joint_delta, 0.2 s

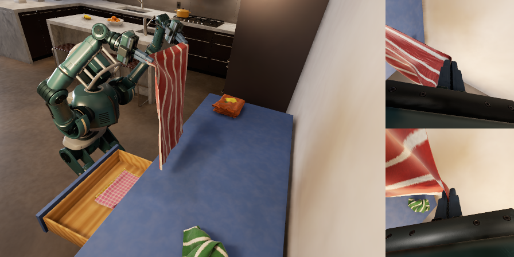R joints 157 27 -99 65 -84 77 -53, 491 -168 1450, 94 9 -34, 34 -1 94, 2. L joints 149 35 -89 64 -70 70 113, 493 169 1449, 83 -46 -30, 34 0 94, 2. Torso joints 271. Base. Camera 938 -928 1761, -25 78 -57, 93 37 10

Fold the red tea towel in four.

R495512549520483552511498 L528514485526522520523498
